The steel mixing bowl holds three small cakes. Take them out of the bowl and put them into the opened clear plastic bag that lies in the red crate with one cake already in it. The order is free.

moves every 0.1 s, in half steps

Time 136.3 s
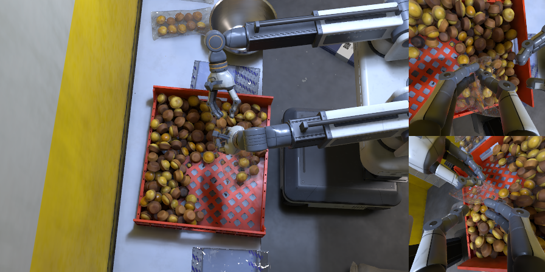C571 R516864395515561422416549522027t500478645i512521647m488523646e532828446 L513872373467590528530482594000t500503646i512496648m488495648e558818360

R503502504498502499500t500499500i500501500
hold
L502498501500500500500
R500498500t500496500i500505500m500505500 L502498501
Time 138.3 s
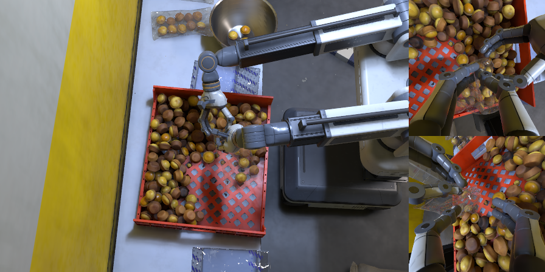C571 R511880385515560421417550523055t500463645i512536647m488536646e526841437 L513872373467591527531483594000t500503646i512496648m488495648e558818361

R512516520
R510514523
R511512522
R512510520
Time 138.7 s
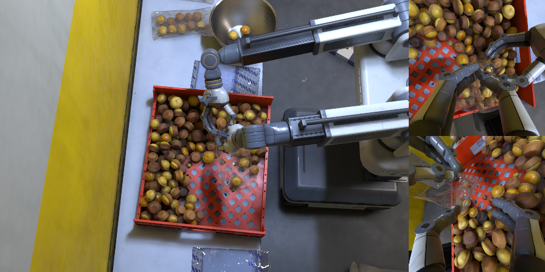C571 R513884390515560421417550523055t500463645i512536647m488536646e529844441 L513872373467591527531483594000t500503646i512496648m488495648e558818361

R509506514
hold
hold
hold
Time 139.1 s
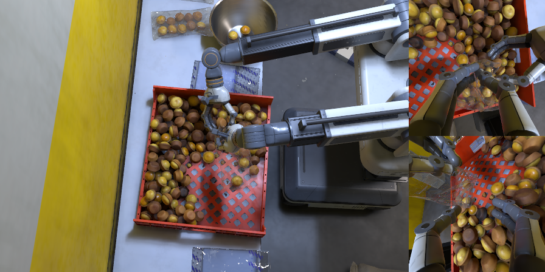C571 R513884391515560421416550523055t500463645i512536647m488536646e529845442 L513872373467591527531483594000t500503646i512496648m488495648e558818361

hold
hold
hold
hold
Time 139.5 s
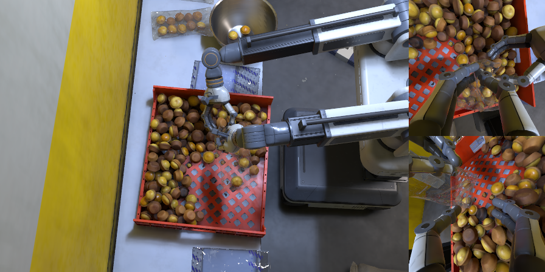C571 R513884391515560421416550523055t500463645i512536647m488536646e529845442 L513872373467591527531483594000t500503646i512496648m488495648e558818361

R498486512
R495474522
R494466529
R496462525
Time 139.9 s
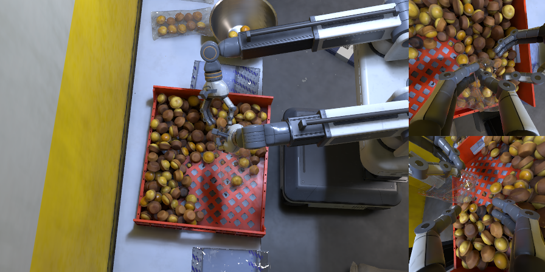C571 R512879395514560421416550523055t500463645i512536647m488536646e529841445 L513872373467591527531483594000t500503646i512496648m488495648e558818361

R501460519
R509456509
R514456498
R517454493
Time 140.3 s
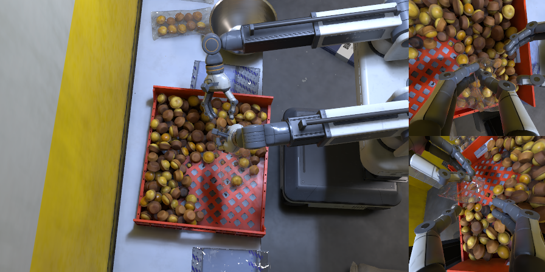C571 R514871397514560421416550523055t500463645i512536647m488536646e530834447 L513872373467591527531483594000t500503646i512496648m488495648e558818361

R518458491
R517462493
R511476497
hold
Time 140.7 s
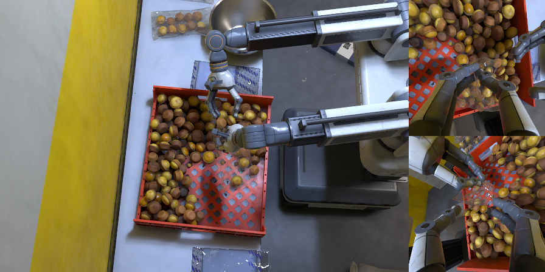C571 R516865395515560421416550523055t500463645i512536647m488536646e533828446 L513872373467591527531483594000t500503646i512496648m488495648e558818361

hold
hold
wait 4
R507490531
R510482564500498500500
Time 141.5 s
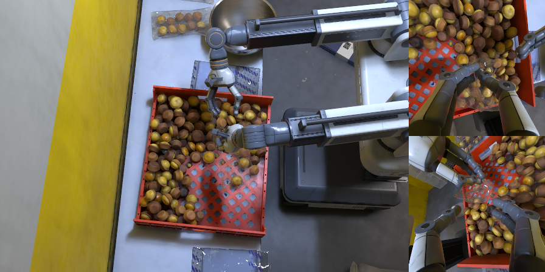C571 R517864400515560421416550523055t500463645i512536647m488536646e533828448 L513872373467591527531483594000t500503646i512496648m488495648e558818361

R514478591503494504500 L502496501
R516480603506490505500
R520482608511486508500
R522484609516482513500
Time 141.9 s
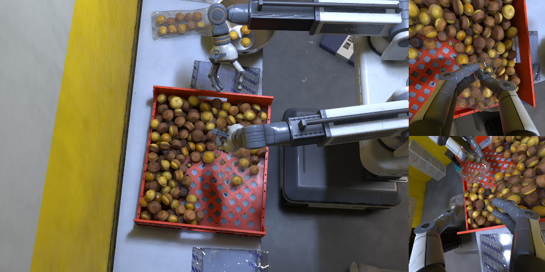C571 R520861421517565426412544519055t500463645i512536647m488536646e535823464 L513872373467591527531483594000t500503646i512496648m488495648e558818361

R525488603519476515500
R527492595521472516500
R524496583523472517500
R524498576525472517500
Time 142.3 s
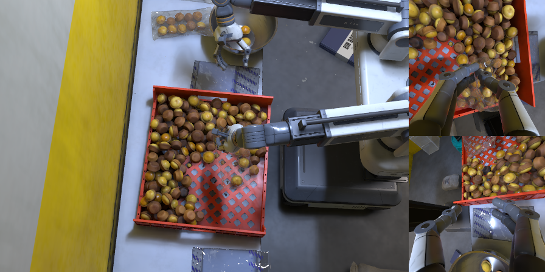C571 R525860439521576438406533509055t500463645i512536647m488536646e537816474 L513872374467591527531483594000t500503646i512496648m488495648e558818361

R523498568522472518500
R523500564522472518500
R524502562523472517500
R524500562523472517500
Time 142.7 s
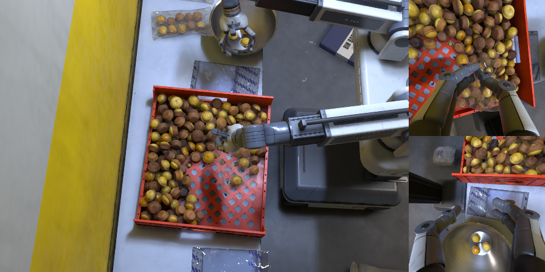C571 R530861454520587456402520494055t500463645i512536647m488536646e542811477 L513872374467591527531483594000t500503646i512496648m488495648e558818361

R523500564523472517500
R524502562523474517500
R524502562522474518500
R524504562522472518500
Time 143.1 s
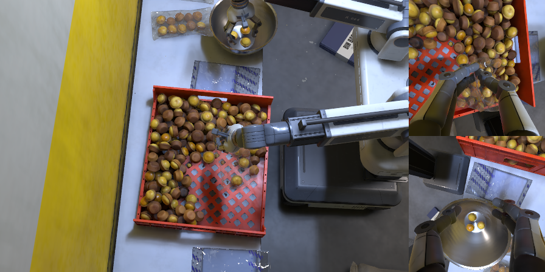C571 R535862469514596476404508475055t500463645i512536647m488536646e549808479 L513872373467591527531483594000t500503646i512496648m488495648e558818361

R525514565523472517500
R525526565523474517500
R525544565522474518500
R524564562521476516500
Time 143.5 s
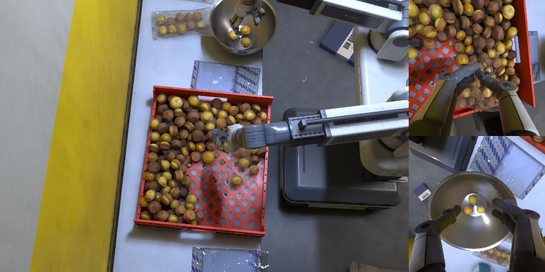C571 R539870484505600494410501457055t500463645i512536647m488536646e559811482 L513872373467591527531483594000t500503646i512496648m488495648e558818361

R517584550515484510500
R511594535510490507500
R507580522
R504558509
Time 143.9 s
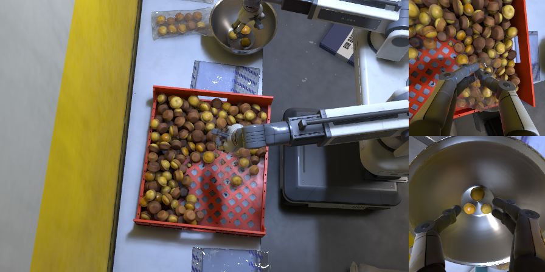C571 R541888490501600500412501452055t500463645i512536647m488536646e565826484 L513872374467591527531483594000t500503646i512496648m488495648e558818361

R501534503
R502516501
R502504501
R502500501
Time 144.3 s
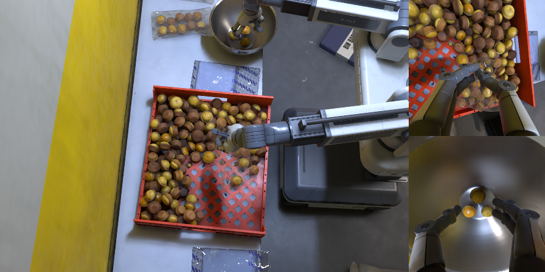C571 R541892491501600500412501452055t500463645i512536647m488536646e565830485 L513872374467591527531483594000t500503646i512496648m488495648e558818361

hold
hold
R503520499
R501544498
R501558498
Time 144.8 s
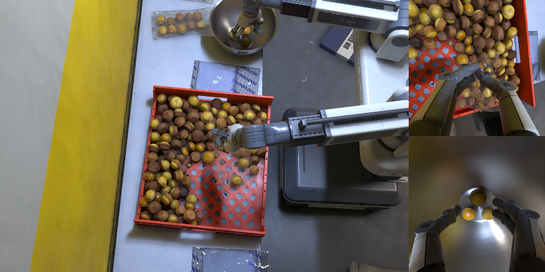C571 R541897491501600500412501452055t500463645i512536647m488536646e565834485 L513872373467591527531483594000t500503646i512496648m488495648e558818361

R501558498
R503552499
R502540501
R502522501
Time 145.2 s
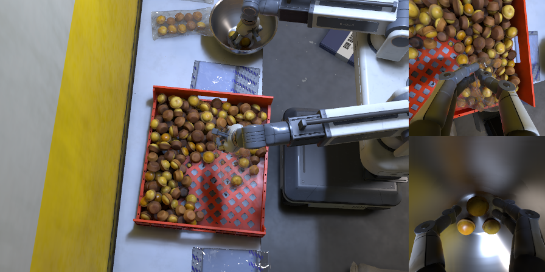C571 R541907491501600500412501452055t500463645i512536647m488536646e565843485 L513872374467591527531483594000t500503646i512496648m488495648e558818361

hold
hold
hold
Rt500508500i500492500m500492500
Rt500502500i500499500m500499500
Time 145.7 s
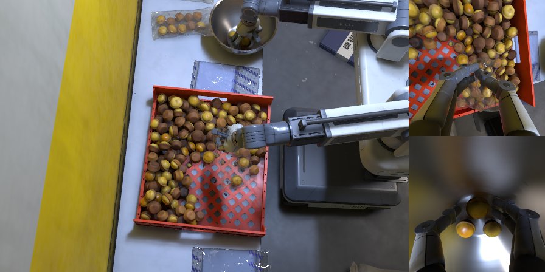C571 R541909491501600500412500452052t500465645i512534646m488534646e565844485 L513872374467591527531483594000t500503646i512496648m488495648e558818361

Rt500502500i500499500m500499500
Rt500502500i500499500m500499500
Rt500505500i500495500m500495500
Rt500505500
Rt500505500i500495500m500495500
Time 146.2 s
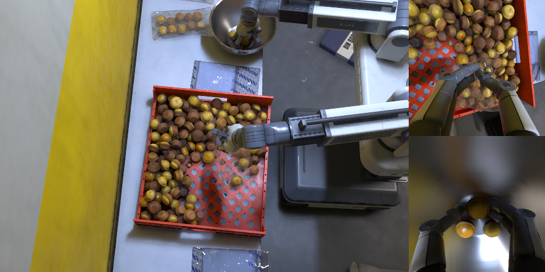C571 R541909491501600500412501452040t500471646i512528646m488529646e565844485 L513872374467591527531483594000t500503646i512496648m488495648e558818361

Rt500502500i500499500m500499500
Rt500502500i500499500m500499500
Ri500499500
Rt500502500m500499500
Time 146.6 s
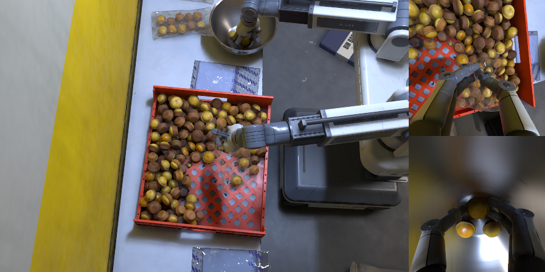C571 R541909491501600500412501452036t500473646i512527646m488527646e565844485 L513872374467591527531483594000t500503646i512496648m488495648e558818361

hold
Rt500502500i500499500m500499500
Rm500499500
Ri500499500
Ri500499500m500499500
R503492499
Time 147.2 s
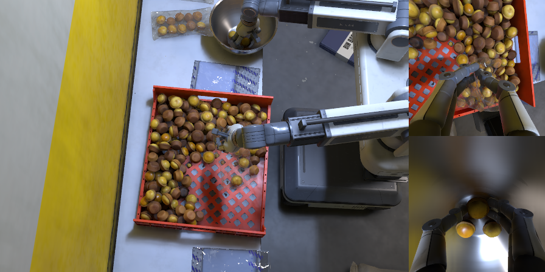C571 R541909491501600500412501452033t500475646i512526646m488526646e565844485 L513872374467591527531483594000t500503646i512496648m488495648e558818361

R500478500
R500464500
R502452501
R503446499
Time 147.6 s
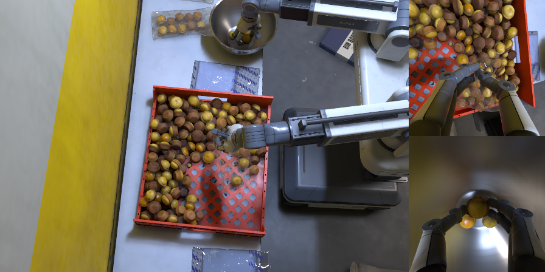C571 R541903491500600500412500452033t500475646i512526646m488526646e565839485 L513872374467591527531483594000t500503646i512496648m488495648e558818361

R500442500
R500456500
R502478501
hold
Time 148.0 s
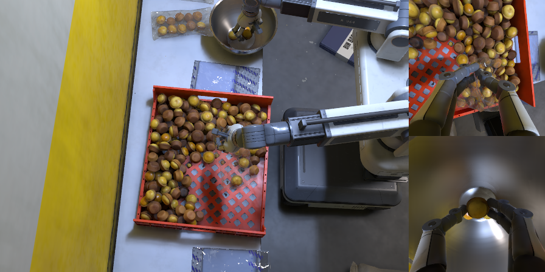C571 R541894491500600500412500452033t500475646i512526646m488526646e565832485 L513872374467591527531483594000t500503646i512496648m488495648e558818361

hold
R496464498
R492428494
R489404483499502497500
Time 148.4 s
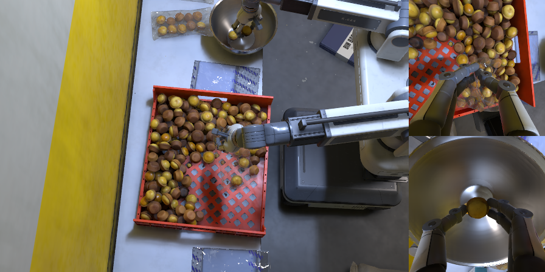C571 R540885490501600500412501452033t500475646i512526646m488526646e564827484 L513872374467591527531483594000t500503646i512496648m488495648e558818361

R483400468497508494500
R475412444494514490500
R469432421490520485500
R466458405487526482500
